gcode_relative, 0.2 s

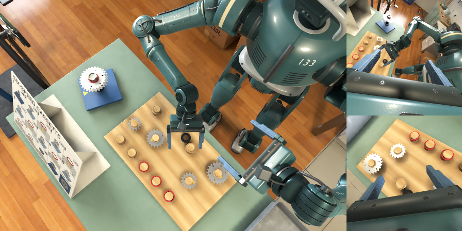R 460 -98 124, 51 39 -77, 62 -79 0, 102. L 443 33 449, -26 -81 -53, -95 11 30, 110. Base. Camera 665 -16 1084, -27 -18 -95, -61 80 2

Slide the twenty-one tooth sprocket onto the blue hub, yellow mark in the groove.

T1 G91 G1 X-0.4 Y47.9 Z-8.7 A0.3 B0.3 C5.3 S102.3
